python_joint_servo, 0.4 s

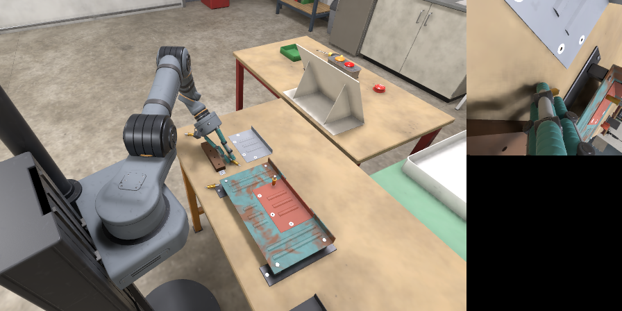R joints -43 -4 72 85 -61 71 -11, 494 203 20, 15 -69 -71, 92 -17 35, 17. Torso joints 879. Base. Camera 29 -405 802, 44 55 -71, 78 -62 -1
arm.servo_j([-0.753, -0.073, 1.260, 1.481, -1.064, 1.238, -0.192])
arm.gripper.move(0.017)
torso.move(0.879)
base.move(0.000, 0.000, 0.000)

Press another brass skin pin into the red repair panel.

arm.servo_j([-0.753, -0.075, 1.256, 1.492, -1.069, 1.229, -0.185])
arm.gripper.move(0.000)
